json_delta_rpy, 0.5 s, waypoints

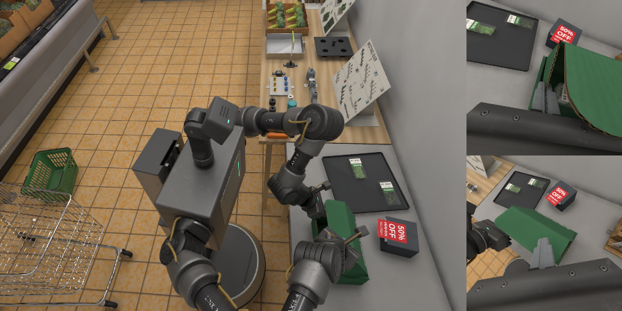R 511 -83 1130, 34 54 -77, 85 -53 0, 0. L 481 83 995, 68 18 -71, 29 -96 4, 2. Base. Camera 319 -451 1961, -22 57 -79, 96 29 -5

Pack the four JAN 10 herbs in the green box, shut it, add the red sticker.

{"right": {"position": {"x": -15.4, "y": 81.8, "z": -17.7}, "rotation": {"roll": 4.7, "pitch": -3.2, "yaw": 10.5}}, "left": {"position": {"x": 0.2, "y": 0.1, "z": -0.1}, "rotation": {"roll": -0.3, "pitch": -0.3, "yaw": 0.0}, "grip": 0.00}}
